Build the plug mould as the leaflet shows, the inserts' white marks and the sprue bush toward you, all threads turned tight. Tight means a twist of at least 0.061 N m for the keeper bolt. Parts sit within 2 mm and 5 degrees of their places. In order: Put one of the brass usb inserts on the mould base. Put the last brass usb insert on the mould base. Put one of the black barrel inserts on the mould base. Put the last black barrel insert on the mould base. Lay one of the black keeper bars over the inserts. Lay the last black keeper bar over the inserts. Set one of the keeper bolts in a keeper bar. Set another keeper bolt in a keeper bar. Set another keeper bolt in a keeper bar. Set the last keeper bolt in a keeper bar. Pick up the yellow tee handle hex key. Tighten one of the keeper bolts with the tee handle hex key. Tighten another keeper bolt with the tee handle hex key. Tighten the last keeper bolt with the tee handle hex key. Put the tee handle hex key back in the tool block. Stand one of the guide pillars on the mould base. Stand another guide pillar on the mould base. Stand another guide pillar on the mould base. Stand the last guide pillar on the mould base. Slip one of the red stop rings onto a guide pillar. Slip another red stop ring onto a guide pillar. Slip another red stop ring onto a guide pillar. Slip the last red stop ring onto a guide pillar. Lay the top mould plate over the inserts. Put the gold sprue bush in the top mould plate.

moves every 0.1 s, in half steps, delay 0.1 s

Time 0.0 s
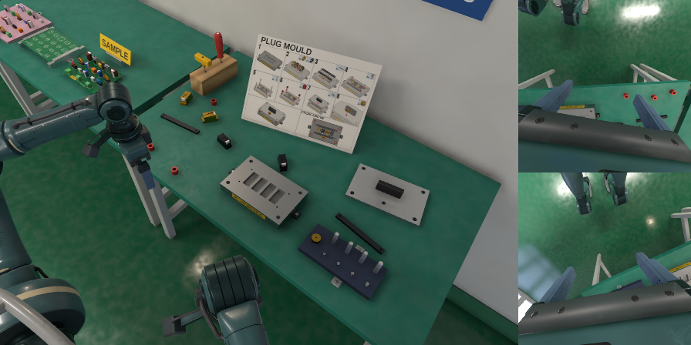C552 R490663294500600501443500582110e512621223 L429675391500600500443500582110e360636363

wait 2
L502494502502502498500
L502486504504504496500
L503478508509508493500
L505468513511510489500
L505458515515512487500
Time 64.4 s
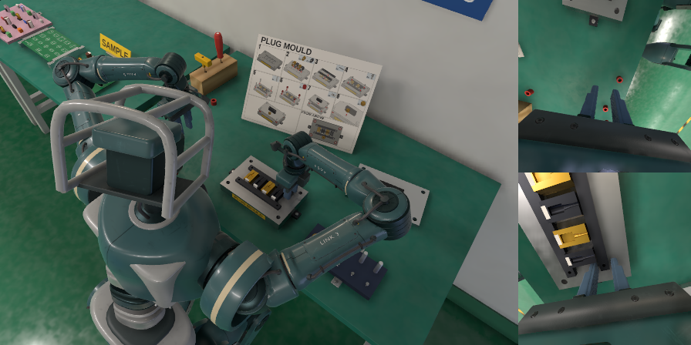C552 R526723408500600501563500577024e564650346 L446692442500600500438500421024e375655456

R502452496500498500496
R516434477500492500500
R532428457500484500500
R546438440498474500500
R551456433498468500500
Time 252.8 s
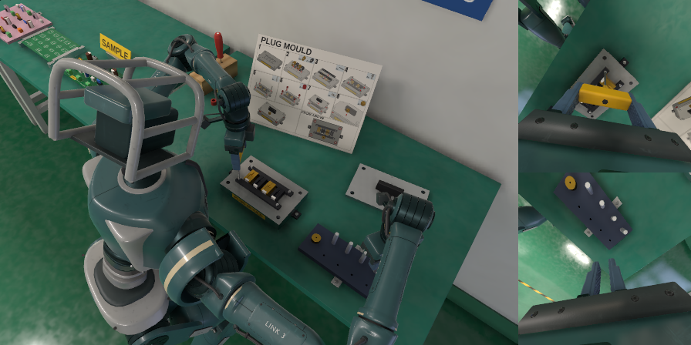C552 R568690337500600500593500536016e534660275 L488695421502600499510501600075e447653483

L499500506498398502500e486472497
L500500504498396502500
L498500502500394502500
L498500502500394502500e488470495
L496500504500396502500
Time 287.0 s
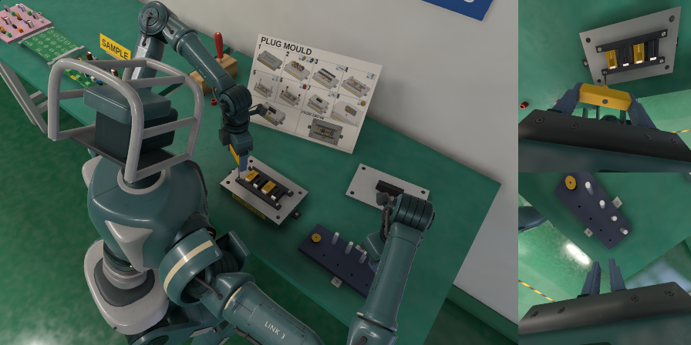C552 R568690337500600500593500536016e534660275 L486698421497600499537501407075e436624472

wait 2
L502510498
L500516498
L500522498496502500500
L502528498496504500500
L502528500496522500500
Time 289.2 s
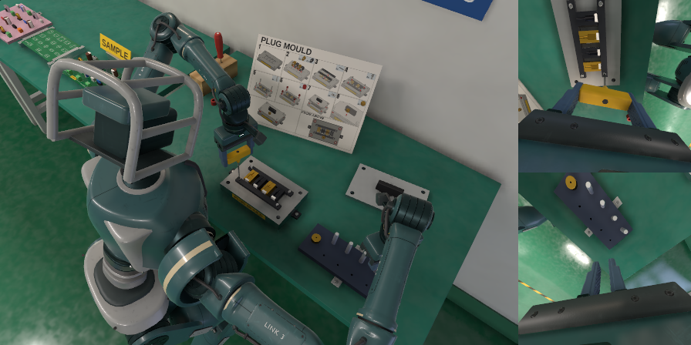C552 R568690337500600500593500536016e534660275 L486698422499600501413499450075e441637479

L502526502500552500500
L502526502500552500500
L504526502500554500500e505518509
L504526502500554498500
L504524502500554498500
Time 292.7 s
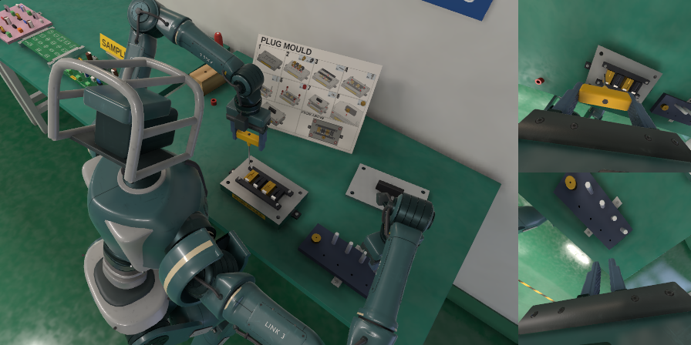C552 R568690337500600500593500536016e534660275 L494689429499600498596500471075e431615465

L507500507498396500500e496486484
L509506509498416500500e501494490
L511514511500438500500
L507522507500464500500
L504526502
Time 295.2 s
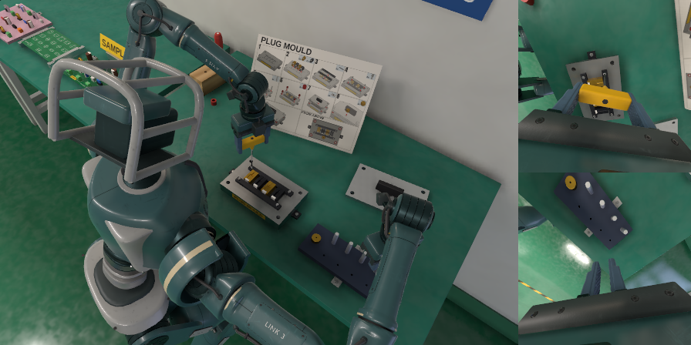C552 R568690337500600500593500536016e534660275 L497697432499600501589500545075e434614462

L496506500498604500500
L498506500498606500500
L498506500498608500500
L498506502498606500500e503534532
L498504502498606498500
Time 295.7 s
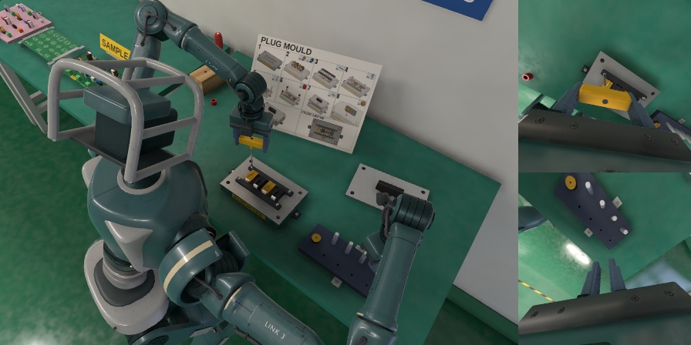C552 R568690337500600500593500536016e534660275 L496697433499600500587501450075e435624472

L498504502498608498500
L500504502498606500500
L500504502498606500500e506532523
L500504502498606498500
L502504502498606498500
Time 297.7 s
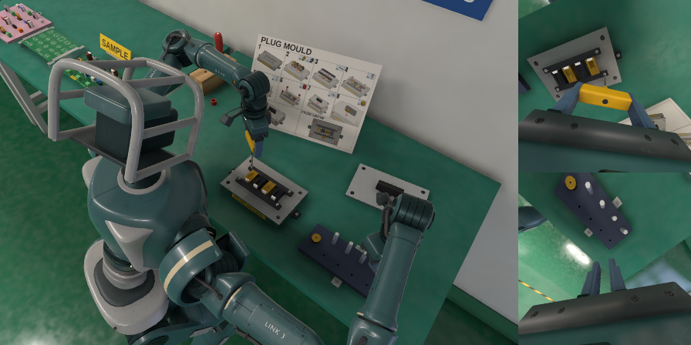C552 R568690337500600500593500536016e534660275 L497698434497600501485499599075e445652484

L502498496498596498500
L502490498498562498500
L502482498498516498500e496490500
L502482500498458498500e492478497
L500494502500414500500e490480499
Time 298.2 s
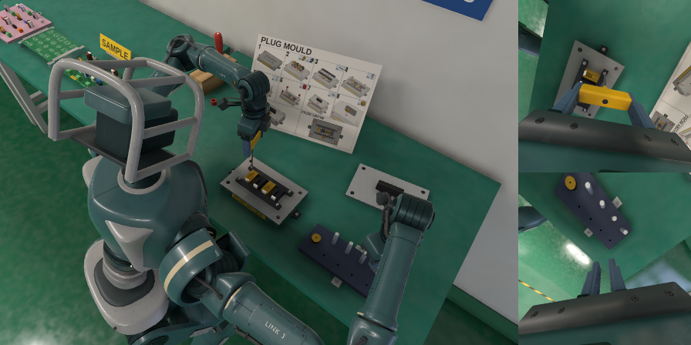C552 R568690337500600500593500536016e534660275 L497695433498600500535500594075e445652484

L500500504500398502500
L500500502498396502500
L498500504498396500500e486478499
L498500504500396500500
L498500502500396502500
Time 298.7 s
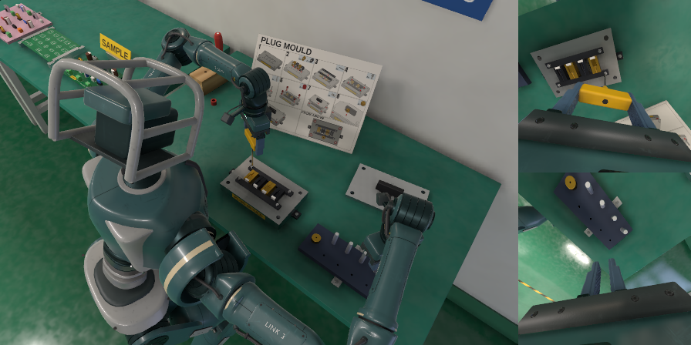C552 R568690337500600500593500536016e534660275 L497695434498600499443499582075e443647483

L498500502498394502500e488478495
L498500502500396500500
L496500500500396500500
L496500500498396502500
L496500500498396502500e487474493
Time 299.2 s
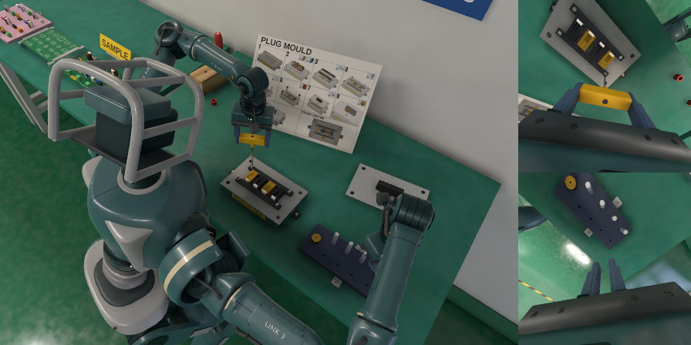C552 R568690337500600500593500536016e534660275 L496695434498600498400498495075e439642482

L496500500500394500500
L496500498502396500500
L498500498500396502500e489470487
L498500498498394502500
L498498498500394500500
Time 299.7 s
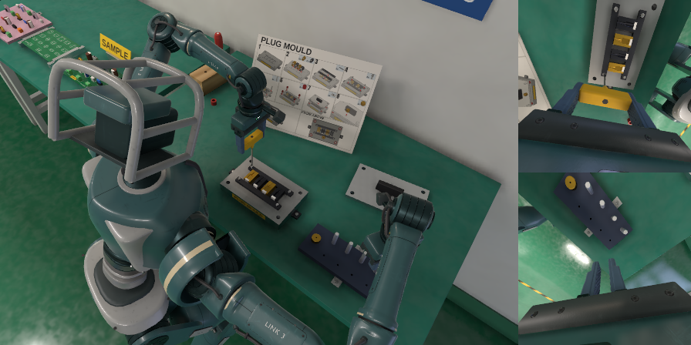C552 R568690337500600500593500536016e534660275 L496695434499600498451498413075e436634479

L498500496500394500500
L500500496500396500500e492468479
L500500498500396502500
L500500496500394502500
L502500496500394500500e495464471
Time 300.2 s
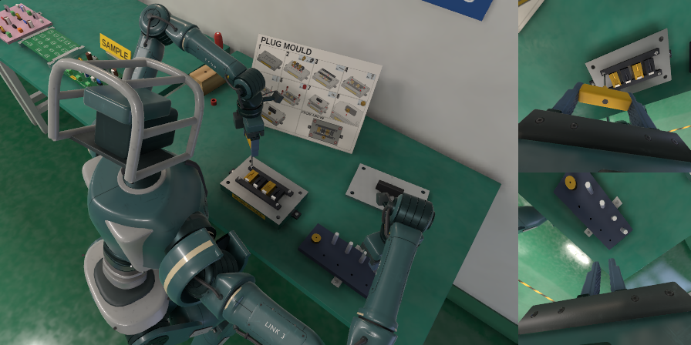C552 R568690337500600500593500536016e534660275 L495695433500600499548499412075e434626474

L502500498500396500500
L502500498500396500500
L502500500500394500500
L504500500500394500500e496464459
L504500500500394502500
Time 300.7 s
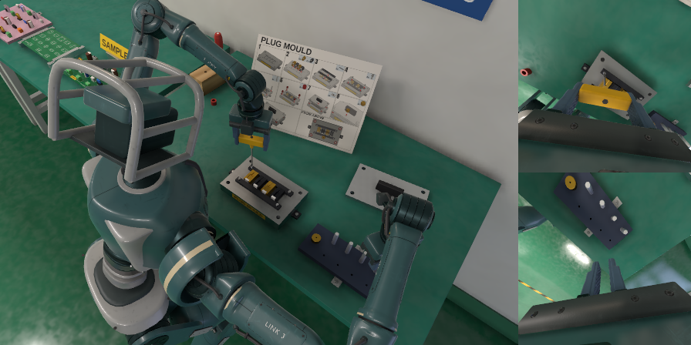C552 R568690337500600500593500536016e534660275 L496696432500600500600500494075e433616464

L502500500500404502500
L500500502500440500500
L500500500500478500500
L500500500
hold
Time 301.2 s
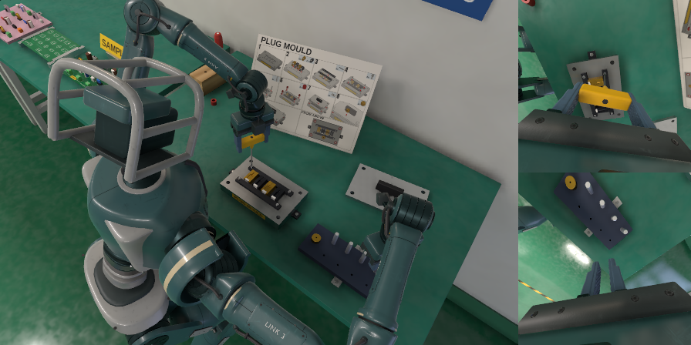C552 R568690337500600500593500536016e534660275 L497696432499600500587500549075e433612459

hold
hold
hold
L500506500500500498500
L500512500
L500510500
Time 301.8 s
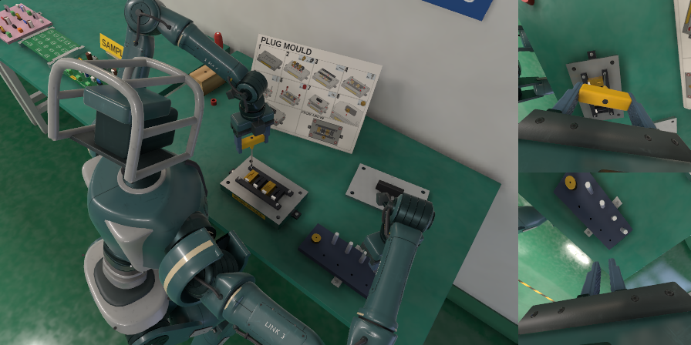C552 R568690337500600500593500536016e534660275 L497697432500600501587500549075e433612459

hold
L500504500
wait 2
L500504500500544500500
L498504500500590500500
L498506500498606500500
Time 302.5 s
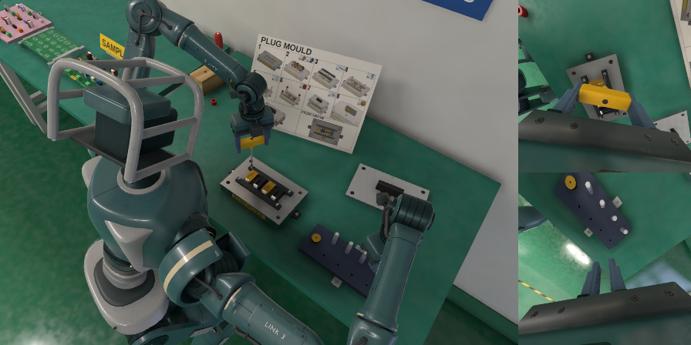C552 R568690337500600500593500536016e534660275 L496697432500600501598500518075e434615463

L498506500498606500500
L498506500500606500500e503532534
L498504500498606498500
L498504502498606498500
L500504502498608498500
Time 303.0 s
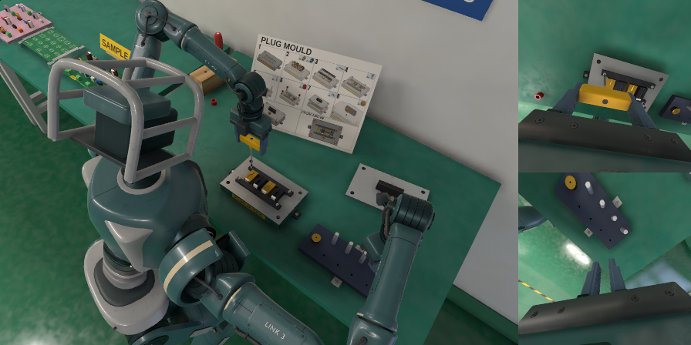C552 R568690337500600500593500536016e534660275 L495697433500600500568500427075e435624473

L500504502498608500500e505534527
L500504502498606500500
L500504500498608498500
L502502500498606498500e506530519
L502502500498606498500
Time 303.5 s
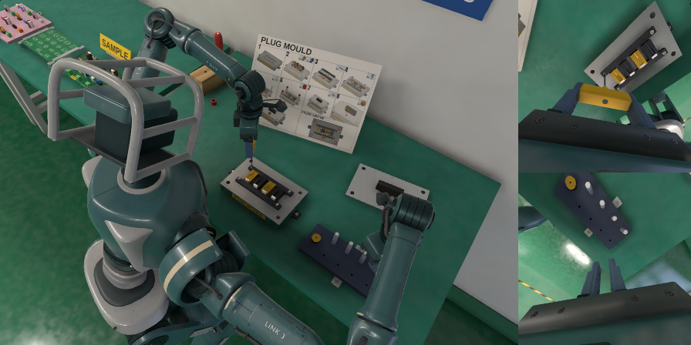C552 R568690337500600500593500536016e534660275 L495697434499600499474499403075e437633479

L504502500498608498500
L504502500498606498500
L504502500498606500500e507526513
L504502500498606500500
L504502498498608498500
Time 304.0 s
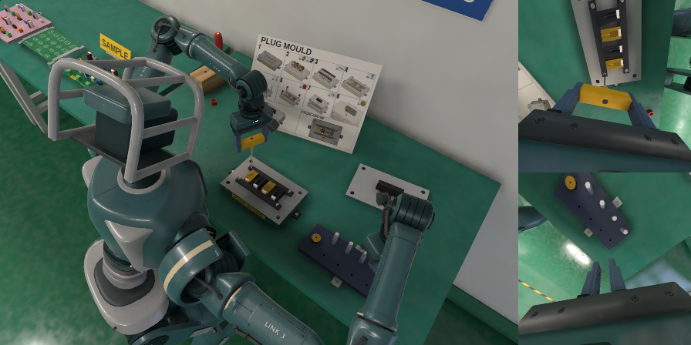C552 R568690337500600500593500536016e534660275 L496698434498600499404498471075e439640482

L504502498498606498500e509524507
L504502496498606498500
L504502496498606498500
L504500496498606498500
L504500496498608498500e510520503
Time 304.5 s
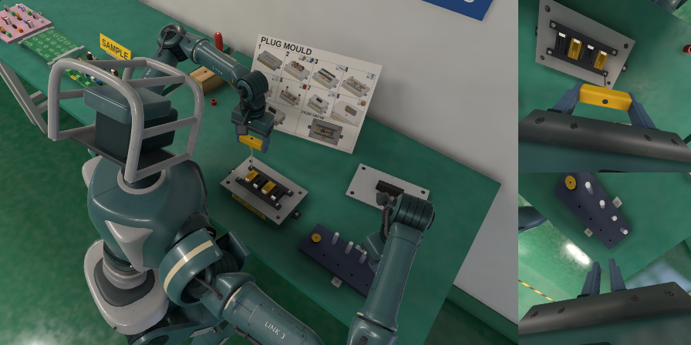C552 R568690337500600500593500536016e534660275 L496698434498600500424498565075e442647484

L505500494500606498500
L503500494500606498500
L503500494498606498500e508520503
L502500496498606498500
L503498494498598498500
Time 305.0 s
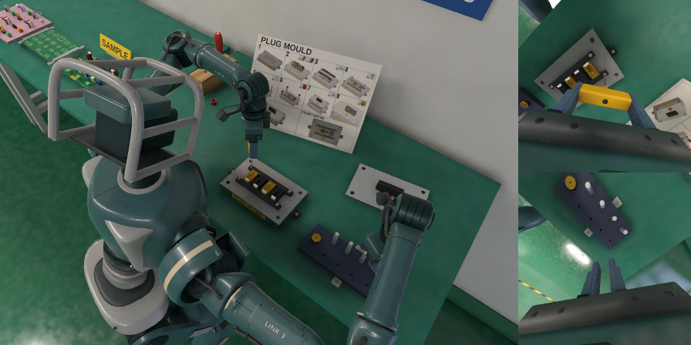C552 R568690337500600500593500536016e534660275 L497698433498600501515499599075e445652484

L502490496498560498500
L502482498498514498500
L502480498498460498500e492480497
L500494502498416500500e490476497
L500500504498398500500
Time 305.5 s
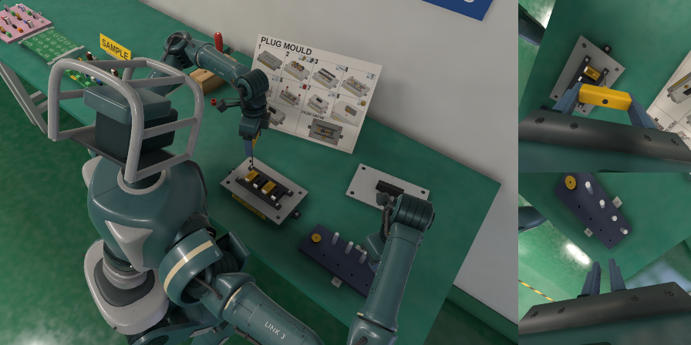C552 R568690337500600500593500536016e534660275 L497695433499600500508500600075e444650484

L500500504500396500500
L500500502498396502500e490478495
L498500502498396502500
L498500504500396500500
L498500504500394502500
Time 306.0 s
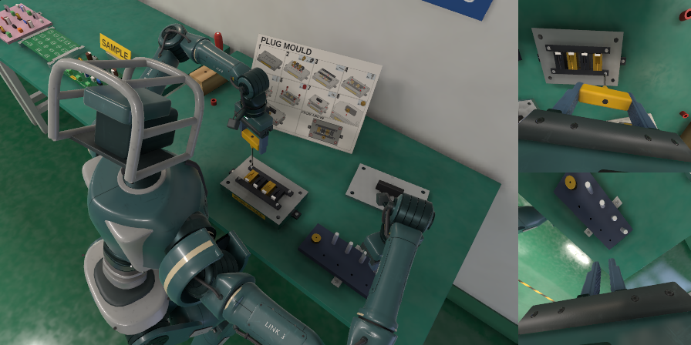C552 R568690337500600500593500536016e534660275 L497696434498600500420499561075e442645483

L498498502498396502500e486476495
L496500500498396500500
L496500500500396500500
L496500500500396500500e489476493
L496500498498394500500
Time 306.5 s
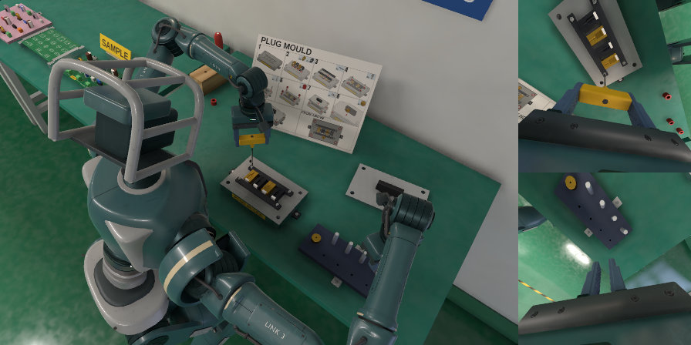C552 R568690337500600500593500536016e534660275 L496696434499600499406498465075e438639482

L498500498498396500500e487472489
L498500500498394502500
L498500498500396502500
L498500496500394502500e492468483
L498500496500396500500
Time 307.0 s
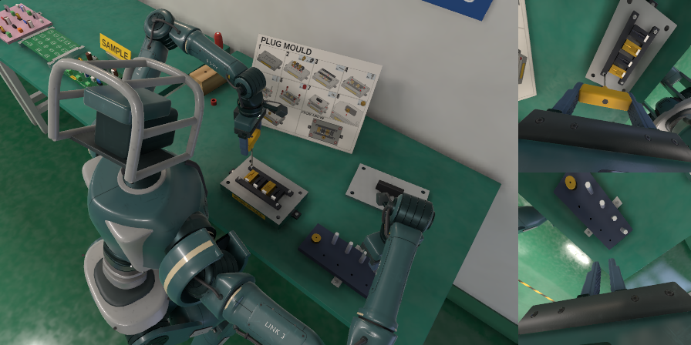C552 R568690337500600500593500536016e534660275 L495696433500600498480498402075e436631478

L498500498500396500500
L500500498500394500500e492468477
L502500498500396500500
L502500498500396500500e493466471
L502500498498396502500
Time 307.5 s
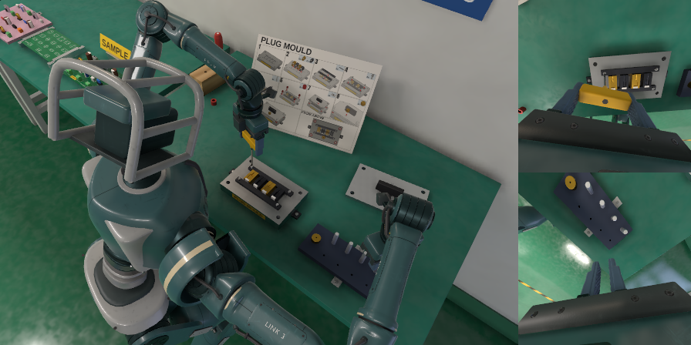C552 R568690337500600500593500536016e534660275 L496696433501600500572499430075e434622471

L502500498498396502500
L502500498500394500500e496464461
L502500500500396500500
L502500500500394500500e500482476
L504500500500402500500
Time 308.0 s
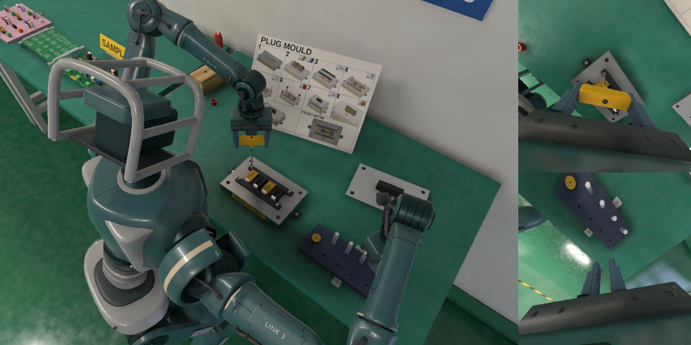C552 R568690337500600500593500536016e534660275 L496696432500600500597500524075e433615463

L502500502500440502500
hold
L500500500500496500500
hold
hold
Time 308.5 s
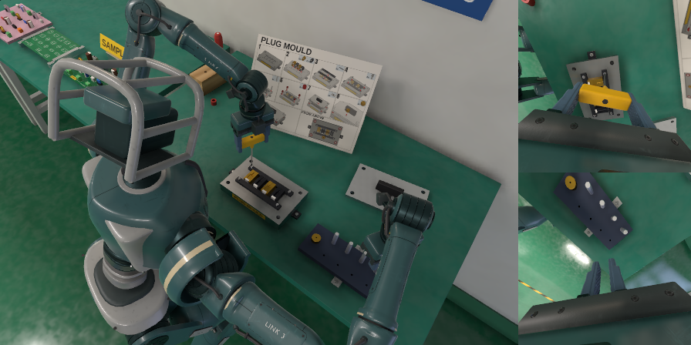C552 R568690337500600500593500536016e534660275 L497696433500600501587500549075e433613460

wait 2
L500504500
L500510500
L500510500
hold
L500502500
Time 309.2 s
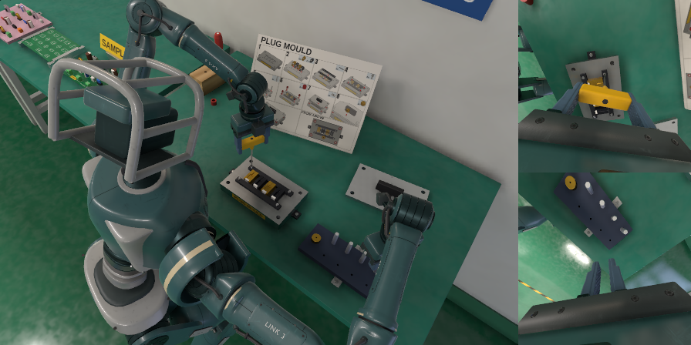C552 R568690337500600500593500536016e534660275 L497697433500600501587500549075e434613460

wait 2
L498504500500546500500
L498504500500590500500
L498506500498604500500
L496506500498606500500
L496506500498606498500
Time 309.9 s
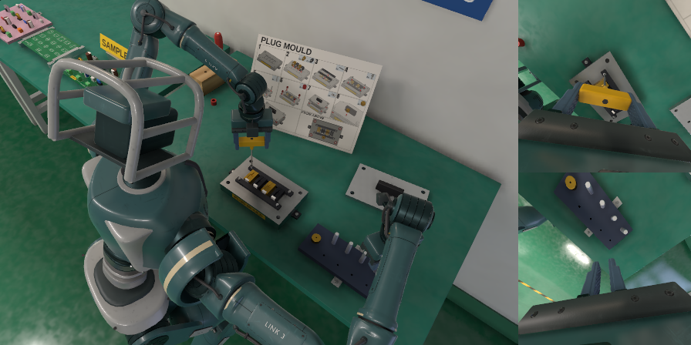C552 R568690337500600500593500536016e534660275 L496697432500600500599500488075e434620469

L498506500498606498500e503534532
L498506502498606500500
L500506502498606500500
L500506502498606500500
L500504502498606498500e506532521
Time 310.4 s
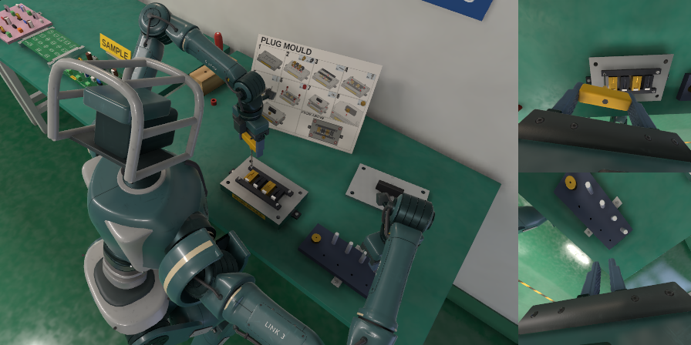C552 R568690337500600500593500536016e534660275 L495698433500600499543499410075e436630477

L500504502498608498500
L502504500498606498500
L502504500498606500500
L502504500498606500500e509528513
L502504500498608498500
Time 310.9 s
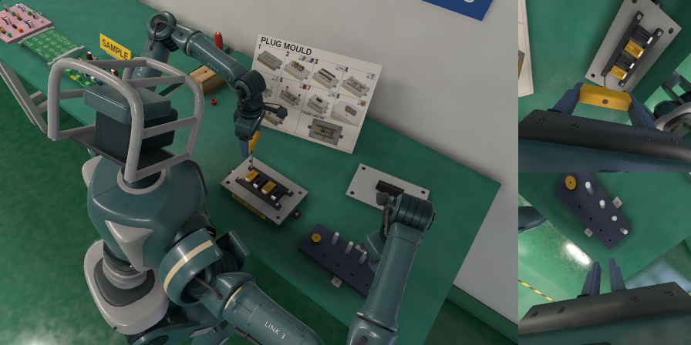C552 R568690337500600500593500536016e534660275 L495698434499600499446498416075e438637481

L504504500498606498500
L504504500498608500500e509526509
L504504498498606500500
L504504498500608498500
L504502498498608498500
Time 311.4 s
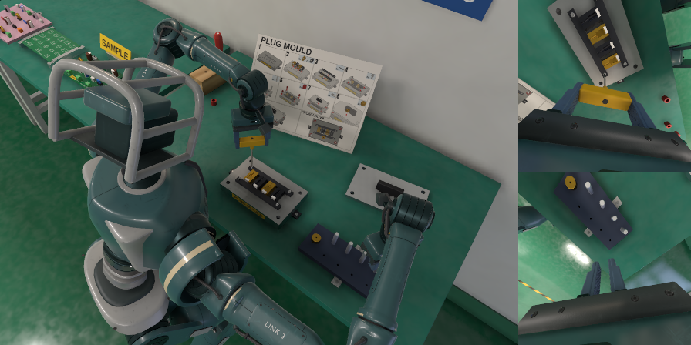C552 R568690337500600500593500536016e534660275 L496698434498600499400498501075e441644483

L504502498498606498500e509524507
L504502496500606498500
L504502496500606498500e510518503
L502502496500606498500
L502502496498604498500
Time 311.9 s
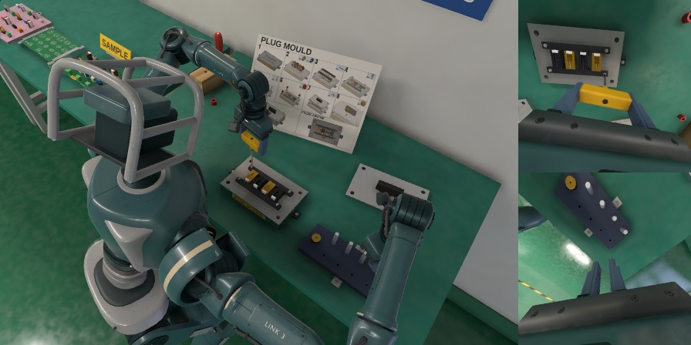C552 R568690337500600500593500536016e534660275 L497698434497600500448498585075e444650484

L502502496500606498500e508520503
L502502496500606498500
L500500496500598498500
L500492498498560498500
L502484498498512498500
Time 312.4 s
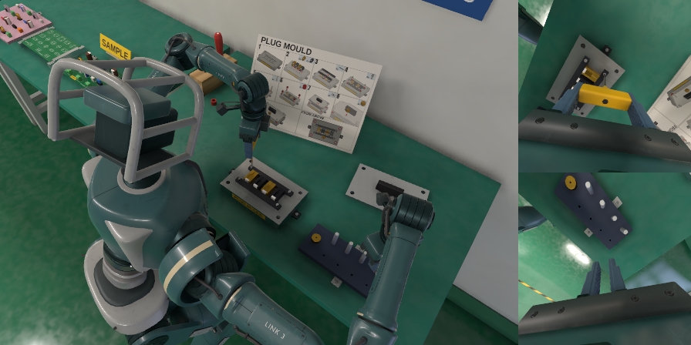C552 R568690337500600500593500536016e534660275 L497698433498600501538500592075e446655485

L502482500498458498500e494482497
L500494502500414500500e490474497
L500500504498398502500
L500500502498396502500
L500500502498394502500e490480497
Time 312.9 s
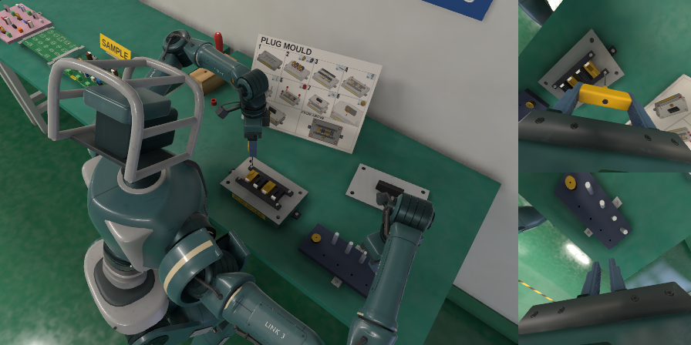C552 R568690337500600500593500536016e534660275 L497696433498600500479500598075e444650484

L500500502498396502500
L498498504500396500500
L498500504500394500500e488476495
L498500502498394502500
L496498500498396502500
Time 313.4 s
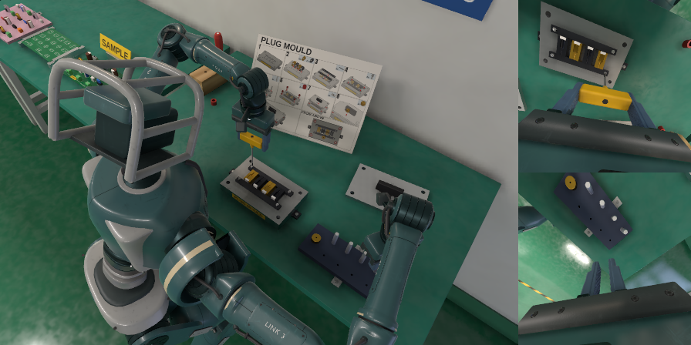C552 R568690337500600500593500536016e534660275 L497696434498600499406499535075e441644483

L496500500498394500500e487474493
L496500500500396500500
L498500500500394502500
L498500498498396502500e489474489
L498500498498396500500
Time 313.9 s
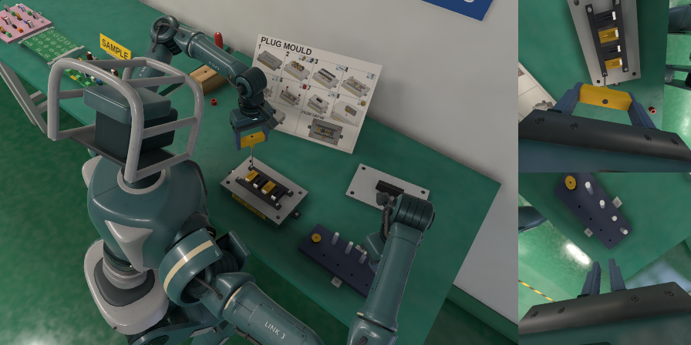C552 R568690337500600500593500536016e534660275 L496696434499600498421498439075e437637481

L496500498500396500500
L498500498500396502500e492470483
L500500496500396502500
L500498498500396500500
L500500498500396500500
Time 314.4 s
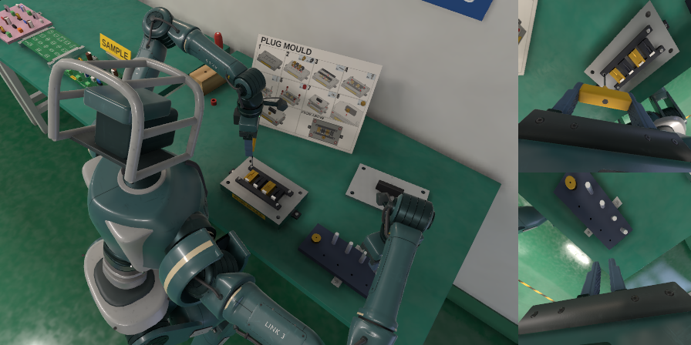C552 R568690337500600500593500536016e534660275 L496696433500600499509499400075e435629476

L500500496498396500500e492466475
L500500498498396502500
L500500498500394502500
L502500498500394502500
L504498500500396500500e495464463
